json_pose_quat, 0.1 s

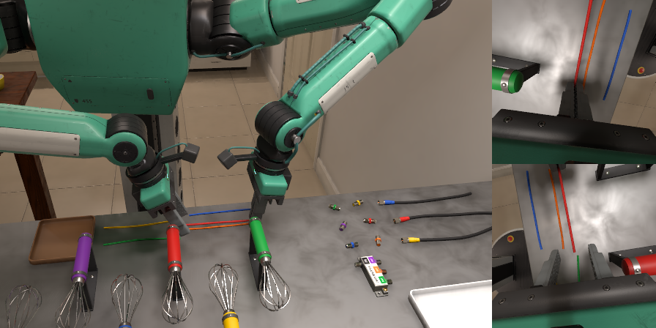R 411 167 49, -6 40 -91, 99 16 0, 44. L 384 313 40, 4 -17 -99, -98 -19 0, 2. Camera 1064 266 643, -82 3 -57, 1 100 3
{"right": {"position": [0.411, 0.167, 0.049], "rotation": [0.157, -0.634, -0.745, -0.135], "gripper": 0.044}, "left": {"position": [0.384, 0.313, 0.040], "rotation": [0.053, 0.768, -0.635, 0.067], "gripper": 0.002}}

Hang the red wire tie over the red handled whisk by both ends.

{"right": {"position": [0.408, 0.170, 0.033], "rotation": [0.157, -0.634, -0.745, -0.136]}, "left": {"position": [0.385, 0.310, 0.043], "rotation": [0.054, 0.762, -0.642, 0.066], "gripper": 0.000}}
